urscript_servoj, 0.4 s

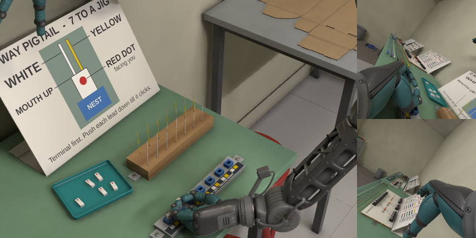R joints 9 7 -26 129 -8 -75 19, 517 -79 404, 40 7 -91, 90 16 41, 96, tips 15 -12 123, 21 106 124, 4 106 125, -13 107 122. L joints -7 35 -45 63 14 48 88, 347 184 40, 23 -95 -22, -97 -22 -10, 1, tips 17 -34 107, 19 -54 107, 7 -45 63, -11 -43 56. Torso joints 543. Base. Camera 830 818 941, -47 -61 -64, -79 62 -1
servoj([0.1489, 0.1291, -0.4533, 2.2594, -0.1417, -1.3143, 0.3272]) # right
rq_move(0) # right
set_thumb([0.015, -0.012, 0.123]) # right
set_index([0.021, 0.106, 0.124]) # right
set_middle([0.004, 0.106, 0.125]) # right
set_ring([-0.013, 0.107, 0.122]) # right
servoj([-0.1281, 0.6096, -0.7877, 1.1009, 0.2490, 0.8423, 1.5367]) # left
rq_move(253) # left
set_thumb([0.017, -0.034, 0.107]) # left
set_index([0.019, -0.054, 0.107]) # left
set_middle([0.007, -0.045, 0.063]) # left
set_ring([-0.011, -0.043, 0.056]) # left
set_torso([0.543])
set_base([0.000, 0.000, 0.0000])

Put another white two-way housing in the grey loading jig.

servoj([-0.1353, 0.6199, -0.7813, 1.1206, 0.2478, 0.8127, 1.5187]) # left
rq_move(255) # left
set_thumb([0.018, -0.041, 0.103]) # left
set_index([0.020, -0.049, 0.105]) # left
set_ring([-0.011, -0.043, 0.055]) # left
